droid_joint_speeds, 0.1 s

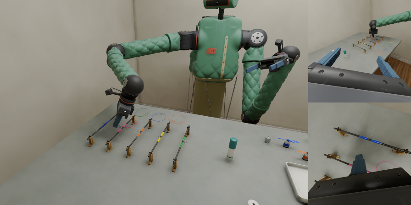R joints 85 54 -91 90 60 -92 -75, 882 -488 859, 17 -43 -89, -93 -38 0, 0. L joints 23 1 8 141 56 -95 144, 627 136 1073, 62 -76 -21, -77 -54 -34, 110. Torso joints 582. Camera 1506 -152 1304, -87 -21 -44, -22 97 -2

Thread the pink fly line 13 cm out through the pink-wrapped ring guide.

[0.02, 0.02, -0.01, -0.04, -0.05, 0.12, -0.28, 0.99, 0.00, 0.00, 0.00, 0.00, 0.00, 0.00, 0.00, 0.00, 0.000]
